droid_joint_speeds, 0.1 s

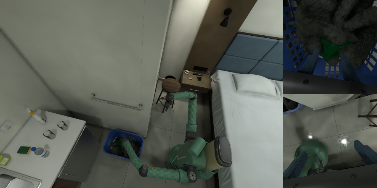R joints 170 60 -126 106 134 -115 43, 488 -417 893, 0 0 -100, 0 -100 0, 110. L joints 102 13 -123 68 -73 59 -143, 975 1 278, 16 -4 -99, 22 97 0, 50. Torso joints 30. Camera 647 526 2362, 11 -58 -81, -97 -24 4

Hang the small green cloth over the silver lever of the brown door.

[0.00, 0.00, 0.00, 0.00, 0.00, 0.00, 0.00, 0.00, 0.00, 0.00, 0.00, 0.00, 0.00, 0.00, 0.00, 0.55, 0.000]
